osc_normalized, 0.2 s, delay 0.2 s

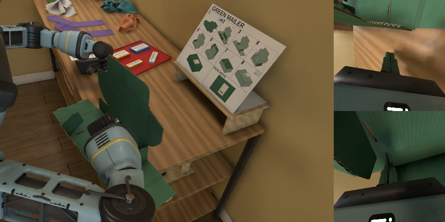R 478 -173 39, 46 3 -89, -7 100 0, 2. L 543 142 45, 3 -67 -74, -3 74 -67, 0. Base. Camera 226 -678 747, 44 62 -65, 86 -49 12

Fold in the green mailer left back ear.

[-0.002, 0.001, -0.019, 0.000, 0.000, 0.000, 1.00, -0.153, -0.001, -0.003, 0.000, -0.001, 0.106, 0.91, 0.000, 0.000, 0.000]
